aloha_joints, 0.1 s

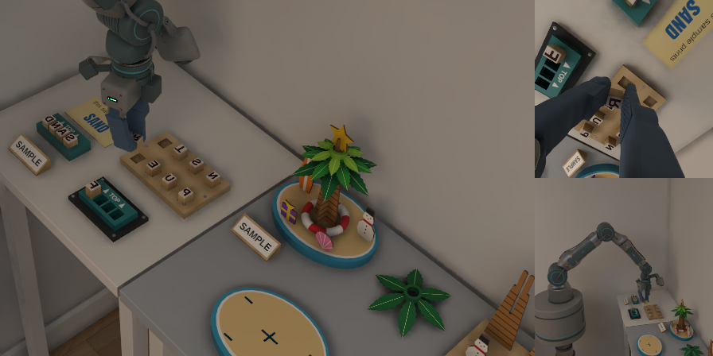R joints -1 47 96 0 36 71, 617 10 892, 1 0 -100, 94 34 1, 18. Torso joints 247. Camera -76 -844 1928, 54 44 -71, 69 -72 9
[-0.017, 0.825, 1.676, 0.000, 0.627, 1.237, 0.21, 0.247]

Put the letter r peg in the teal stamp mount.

[-0.002, 0.796, 1.742, 0.002, 0.596, 0.770, 0.00, 0.247]
